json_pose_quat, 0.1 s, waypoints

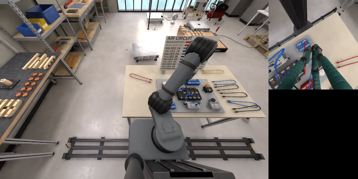R 403 -147 219, -30 34 -89, -10 92 38, 15. Base. Head 0 57. Camera 10 169 835, 54 0 -84, 0 -100 0
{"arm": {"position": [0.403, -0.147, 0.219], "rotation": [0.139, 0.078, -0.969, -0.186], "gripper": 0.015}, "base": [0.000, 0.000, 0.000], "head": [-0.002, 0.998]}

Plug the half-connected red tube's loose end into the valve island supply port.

{"arm": {"position": [0.414, -0.183, 0.218], "rotation": [0.131, -0.027, -0.988, -0.080], "gripper": 0.000}, "base": [0.000, 0.001, 0.000]}
